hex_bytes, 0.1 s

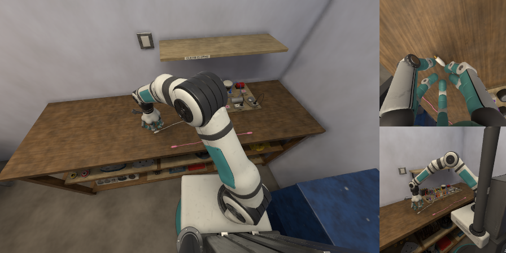R -217 655 470, 2 100 2, 91 -3 42, 38, tips 0 -36 147, 18 -6 147, 13 18 147, -13 18 147, -17 -6 147. Base. Camera 723, 0 81 58, 100 0 0

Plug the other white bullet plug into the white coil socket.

7F880E8618008007A3C2D800800800800800800800800800800800800800800800800800800
